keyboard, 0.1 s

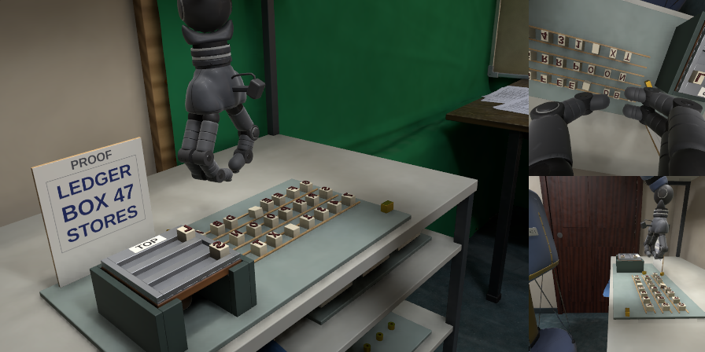R -75 296 767, 5 100 -4, -57 0 -82, 20, tips 0 -22 159, 15 20 160, -15 20 160. Base. Camera 421, -2 37 93, 100 5 0

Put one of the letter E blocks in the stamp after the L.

> d3 f3 w5 q4 z2
